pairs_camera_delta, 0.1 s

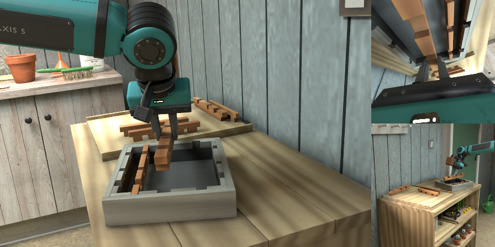R -38 19 742, 9 70 71, -100 7 5, 21. Camera 348, -8 -95 -30

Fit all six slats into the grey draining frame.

position x=-1 y=+19 z=-2 rotation rx=-0.6 ry=-2.6 rz=-0.1 grip=-21
